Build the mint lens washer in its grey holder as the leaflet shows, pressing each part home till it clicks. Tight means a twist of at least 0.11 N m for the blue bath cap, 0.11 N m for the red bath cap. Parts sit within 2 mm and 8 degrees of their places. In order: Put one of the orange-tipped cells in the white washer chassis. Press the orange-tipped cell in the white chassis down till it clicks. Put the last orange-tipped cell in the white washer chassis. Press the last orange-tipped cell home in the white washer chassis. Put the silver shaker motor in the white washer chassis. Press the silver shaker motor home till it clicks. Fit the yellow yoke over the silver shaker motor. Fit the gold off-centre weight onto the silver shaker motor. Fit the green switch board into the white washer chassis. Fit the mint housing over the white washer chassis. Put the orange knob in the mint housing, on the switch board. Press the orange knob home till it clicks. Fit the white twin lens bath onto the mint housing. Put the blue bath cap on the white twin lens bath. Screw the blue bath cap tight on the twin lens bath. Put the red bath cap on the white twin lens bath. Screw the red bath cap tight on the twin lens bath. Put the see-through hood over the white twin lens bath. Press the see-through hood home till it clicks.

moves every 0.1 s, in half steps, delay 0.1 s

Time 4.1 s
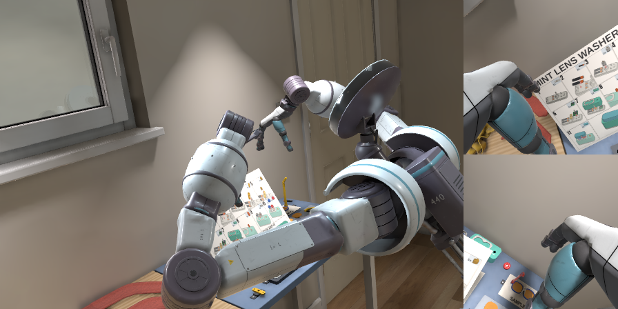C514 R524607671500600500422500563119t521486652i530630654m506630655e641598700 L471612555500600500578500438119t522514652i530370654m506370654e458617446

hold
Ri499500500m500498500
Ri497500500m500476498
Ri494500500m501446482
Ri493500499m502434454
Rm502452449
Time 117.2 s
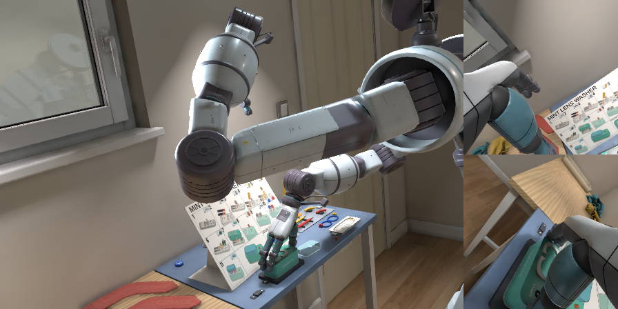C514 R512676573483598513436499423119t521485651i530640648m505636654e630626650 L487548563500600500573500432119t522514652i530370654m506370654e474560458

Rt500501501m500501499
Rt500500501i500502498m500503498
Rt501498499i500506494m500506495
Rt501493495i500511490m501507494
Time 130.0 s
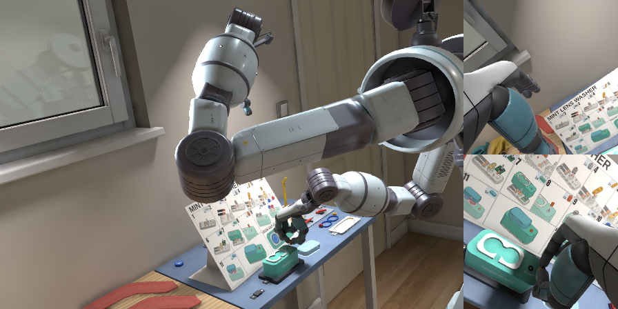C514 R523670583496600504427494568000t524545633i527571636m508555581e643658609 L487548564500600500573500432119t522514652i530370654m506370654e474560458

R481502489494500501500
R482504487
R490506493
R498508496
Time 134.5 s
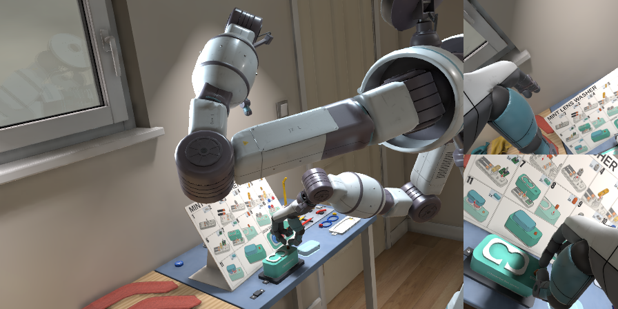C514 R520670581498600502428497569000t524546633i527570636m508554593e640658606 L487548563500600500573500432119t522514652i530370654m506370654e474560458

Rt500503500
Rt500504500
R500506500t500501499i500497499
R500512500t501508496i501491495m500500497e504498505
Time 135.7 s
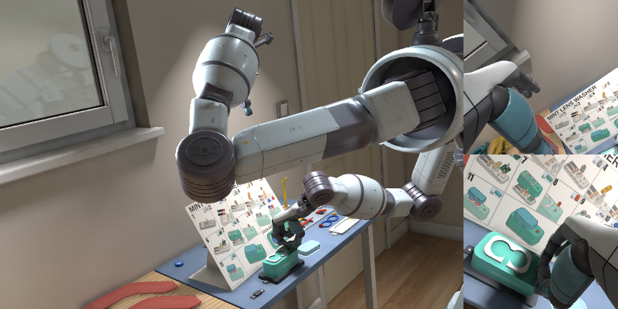C514 R520673581497600502428496569000t523550631i529564633m509554584e641658607 L487548563500600500573500432119t522514652i530370654m506370654e474560458

Rt504518491
R500508500t503512494i501490494m500500502
R500500500t502501499i500502499m500500508 L499500502499500502500
R500500500500500500500t501492502i498510502m500501511 L502506504495502506500e499484502
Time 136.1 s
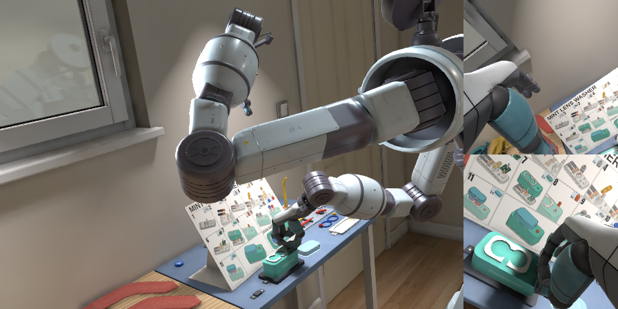C514 R520673581497600502428497569000t523551631i531563633m509553582e641658607 L487548563500600500573500432119t522514652i530370654m506370654e474560458

Rt500491502i496511503m500501508 L508514506488504513500e496468502
Rt500492502i498508502m500501505 L514520508483506520500e495462511
Rt500494502i498503501 L518524513481508523500e493462520
Ri499501500 L519528514479510526500e492456524
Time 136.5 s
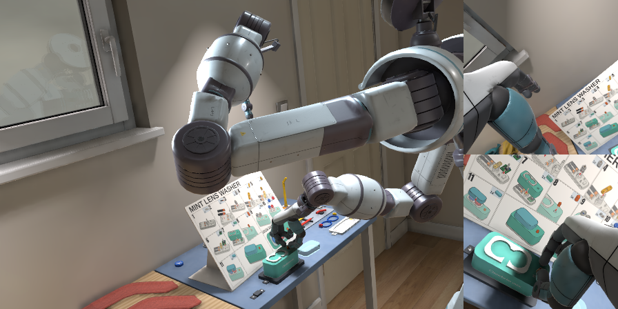C514 R520673581497600502428497569001t524543633i527574635m509554593e641658607 L488551564489599491571501430119t522514652i530370654m506370654e473555459

Rt500499500 L518532513476510530500e493448527
L519536514475510531500e493448534
Rt500501500 L519534514475510531500e494446540
L521536515475510531500e494444545
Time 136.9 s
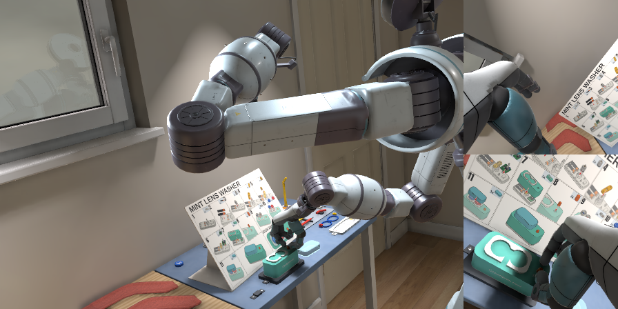C514 R520672581497600502428496569003t524541633i527575635m509554593e641658607 L491558567468591476566503425119t522514652i530370654m506370654e472546465

L521540512473510530500e495446551
L521536512473510530500e497434552
R500496500 L518534513475510529500e504418552
R500478500 L516532512477510528500e510410554
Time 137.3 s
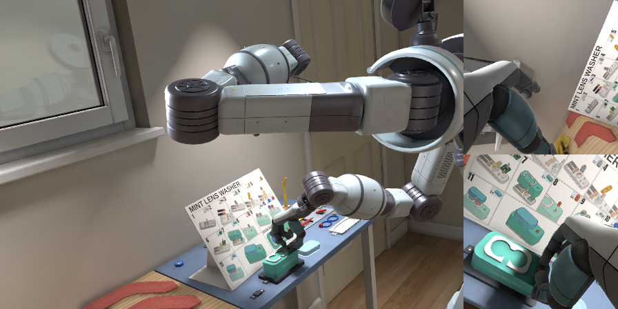C514 R520673581497600502428497569003t524542633i527575635m509554593e641658607 L494564568449578464560502420119t522514652i530370654m506370654e471534475

R497460500 L516532509480508525500e513412554
R494448498500494500500 L514530508483508520500e516426553
R491444496500488500500 L510520507486506517500e517438549
R509450494498484499500 L506514502e512466531
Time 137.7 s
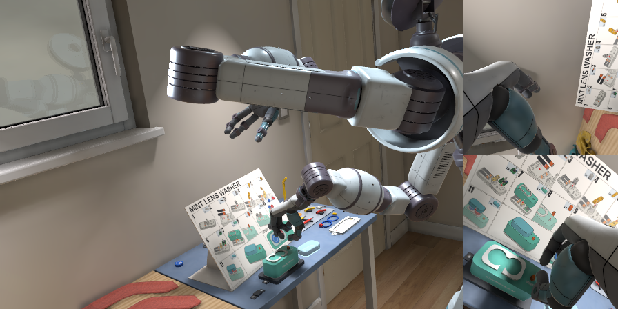C514 R519664581497600502426496567003t524542633i527575635m509554593e638657607 L496570570432560457555501416119t522514652i530370654m506370654e473516487

R529452491498486499500 Le506486509
R545448478
R546430467500502500500 L501498498500500500500
R542426459500510500500
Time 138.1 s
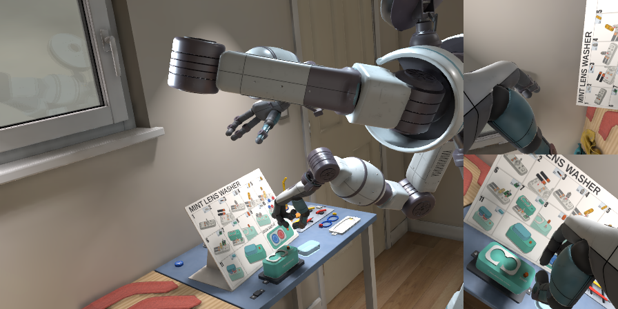C514 R525653578496600501421497561003t524542633i527575635m509554593e637656610 L497571571431557456554500416119t522514652i530370654m506370654e475511490

R532432456501514498500e463518422
R522450462501514498500e480536363
R517470470501510498500e498538348
R512488484501506498500e504522402
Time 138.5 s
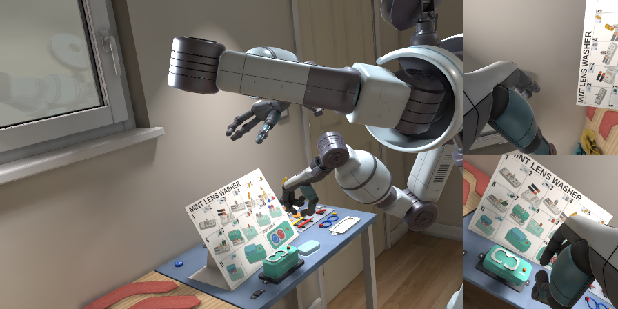C514 R532640570496600501427497568003t524542633i527575635m509554593e632660595 L497571571431557455554500416119t522514652i530370654m506370654e475511491

hold
hold
hold
L499500502
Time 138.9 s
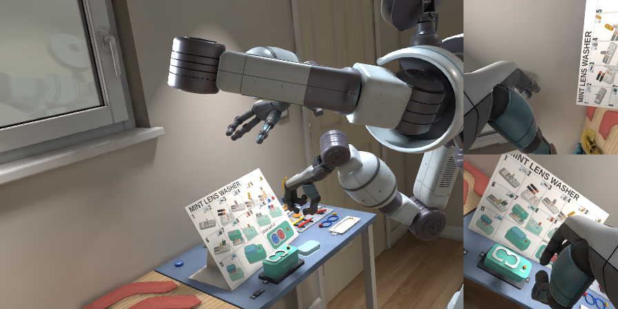C514 R533639569497600502428497569003t524542633i527575635m509554593e633662583 L497571571431557455554500416119t522514652i530370654m506370654e475511490

hold
L500498497
R501498498
L500500500
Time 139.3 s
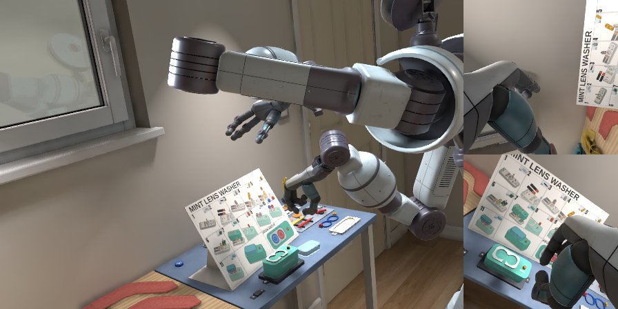C514 R533639569497600502428496569003t524542633i527575635m509554593e633662583 L497571570431557455554500416119t522514652i530370654m506370654e475511490

L500500500
hold
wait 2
Li501500500
Li502500500m502500500
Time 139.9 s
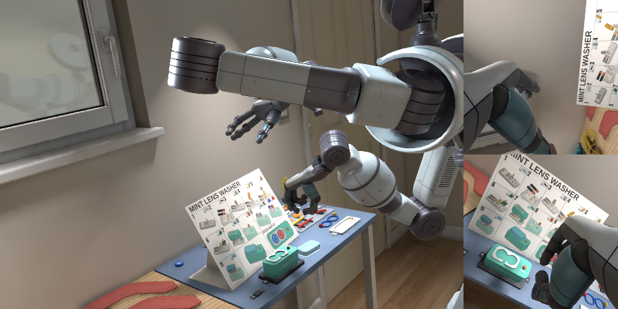C514 R533639569497600502428497569003t524542633i527575635m509554593e632662583 L497571570431557455554500416119t522514652i530371654m506370654e475511490

Li503500500m503500500
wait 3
Li501500500
hold
B501501498
B504506494
B509513487
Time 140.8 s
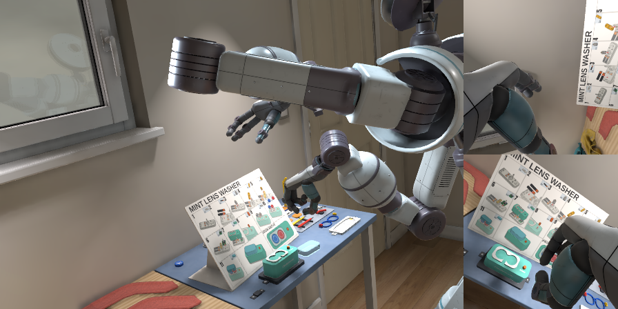C514 R533639569497600502428496569003t524542633i527575635m509554593e632662583 L497571570431557456554500416119t522514652i534371654m509370654e475511490

R496502499 B514520480
B519525474
B522529470
B525533466
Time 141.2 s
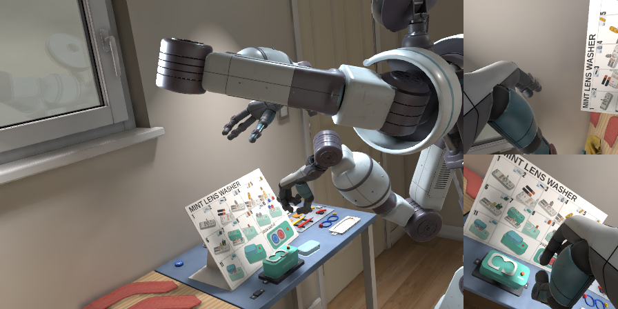C514 R528639572496600502431496572003t524542633i527575635m509554593e627662581 L493570575429556459550500414119t522514652i534371654m509370654e465511497

B527535463
B527536462
B526535463
B525533466
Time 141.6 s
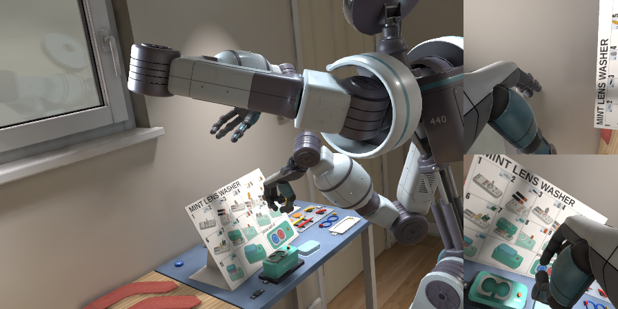C514 R515639581497600502439496579003t524542633i527575635m509554593e615662578 L480570587425557467540500408119t522514652i534371654m509370654e445511512

B523529469
B519525474
B514519479
B509513486
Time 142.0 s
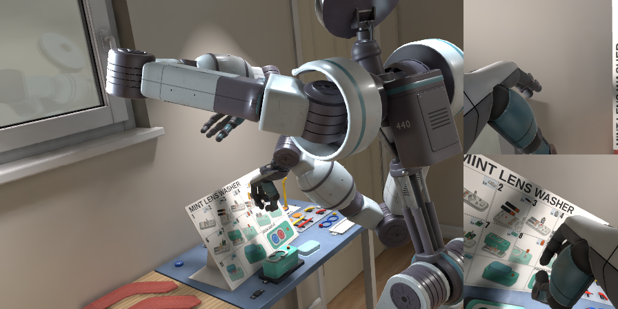C514 R505639589498600502447497585003t524542633i527575635m509554593e605662577 L470571599422557474532500405119t522514652i534371654m509370654e430511526

B505507493
hold
hold
hold
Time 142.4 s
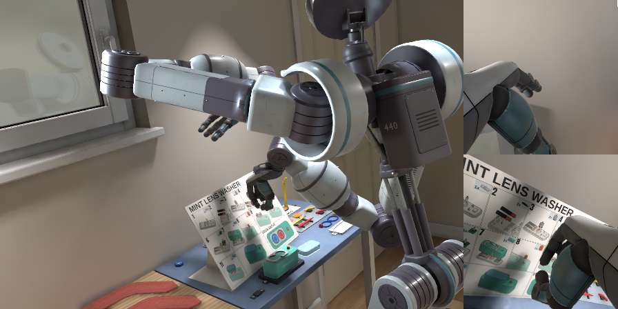C514 R502639591498600502449497586003t524542633i527575635m509554593e602662577 L468571602421557476529500404119t522514652i534371654m509370654e425511531

hold
hold
L485500505501510498500i500503501m500501500e493488466
L471500511502522494500t500496501i500507501m500504500e484498426
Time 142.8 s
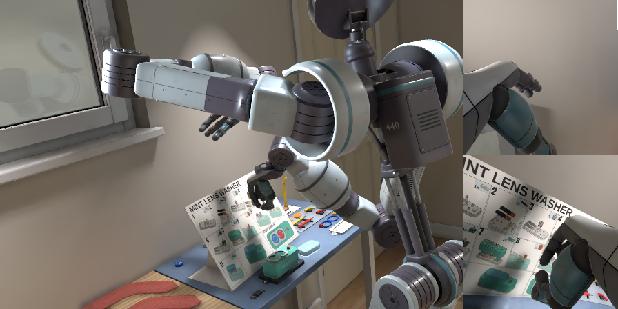C514 R503639591497600502449497586003t524542633i527575635m509554593e602662577 L468571602421557476529500404119t522514652i534371654m509370654e426511531

L452508514502536490500t500493501i500510501m500508500e470526378
L438522518500546487500t500490501i500510500m500510500e460558343
L429530519501554485500t500490500i500510499m500511500e467574317
L430532523502558484500t500490500i500504500m500510500
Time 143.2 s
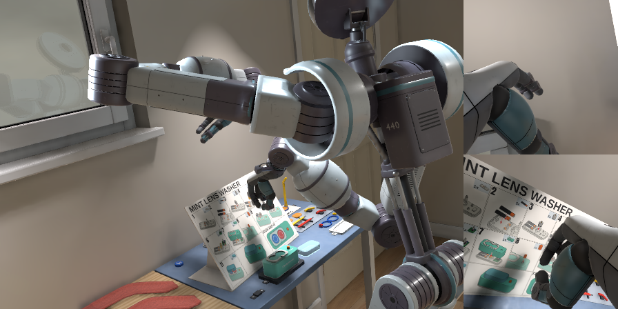C514 R503639591497600502449497586003t524542633i527575635m509554593e602662577 L460573606421561493508499400107t522506653i534382655m509378654e420515510

L439536527500562483500t500495500i500504500m500505500
L450544531498566482500t500495500i500503500m500505500
L466550534498568482500t500494501i500504500m500502500
L482552536495566483500t500499500i500501500m501500500e507528445
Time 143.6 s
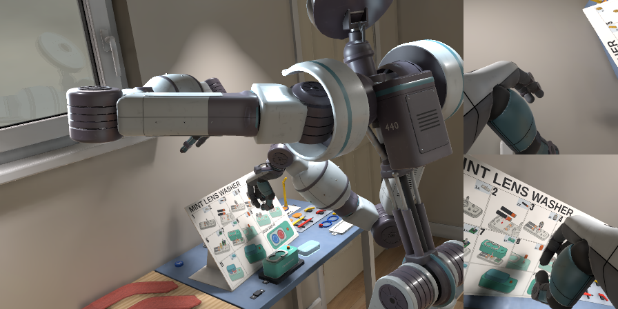C514 R502639591497600502449497586003t524542633i527575635m509554593e602662577 L448581613432570523466498406089t522497653i534388655m509387654e418530478

L495552537493560485500t500498500i500501500m500501500e502504484
L500548540491552484500t500489500i500506500m500506500e497496520
L502546546489544483500t499500500i500499500m500501500e490506539
L502542552487532483500i500498500m501500500e487512564
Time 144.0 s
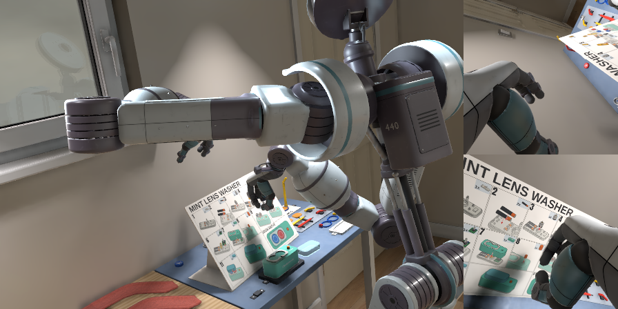C514 R503639591497600502449497586003t524542633i527575635m509554593e602662577 L448592621455578543430499429081t522492654i534391655m509390654e419533474

L500542553483518483500i500497500m500498500e488504579
L500542547484508486500t500502500e491500571
L500542534489502490500e496500558
L501560515493500495500e497510537
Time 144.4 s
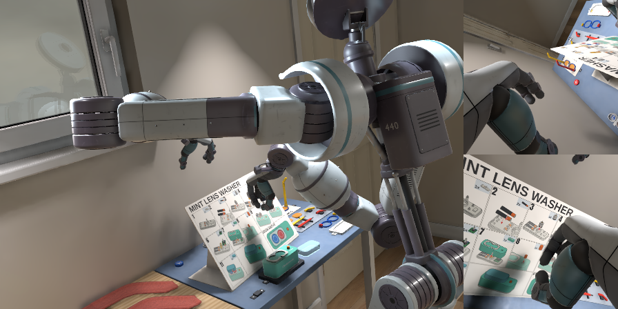C514 R502639591497600503449496586003t524542633i527575635m509554593e602662577 L448601631471586541419501441084t521494654i534390655m509390654e416534488

L501576504e496520518
L499598497500500500500e496530516
L499618497499504497500e496538522
L498626499495508496500e497544533
